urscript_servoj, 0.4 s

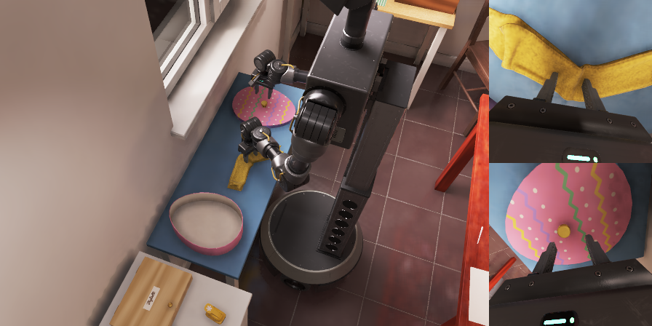R joints 1 5 -7 98 31 -99 73, 409 -289 93, 0 0 -100, 99 -12 0, 56. L joints 4 -4 -41 78 5 -83 11, 352 18 16, 0 0 -100, 43 90 0, 47. Torso joints 937. Base. Camera -29 1034 1610, 21 -51 -84, -93 -37 0
servoj([0.0188, 0.0851, -0.1294, 1.7027, 0.5478, -1.7344, 1.2739]) # right
rq_move(126) # right
servoj([0.0696, -0.0696, -0.7165, 1.3598, 0.0871, -1.4561, 0.1876]) # left
rq_move(146) # left
set_torso([0.937])
set_base([0.000, 0.000, 0.0000])

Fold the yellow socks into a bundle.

servoj([0.0212, 0.0861, -0.1301, 1.7018, 0.5476, -1.7370, 1.2746]) # right
servoj([0.0784, -0.0729, -0.7195, 1.3379, 0.0888, -1.4492, 0.1898]) # left
rq_move(183) # left
